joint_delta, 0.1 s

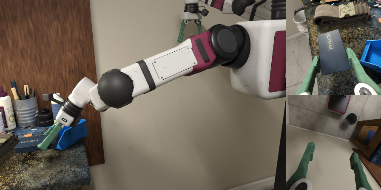R joints 113 5 8 -156 115 -158, 527 20 370, 0 0 -100, 0 100 0, 100. L joints -24 75 100 28 -72 -79, 278 683 89, 9 66 -74, 99 -13 0, 73. Torso joints 831. Camera -473 586 421, 92 -29 -27, -31 -95 -4

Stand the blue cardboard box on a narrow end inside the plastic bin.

R496501508500504501500 L522499517525451516491
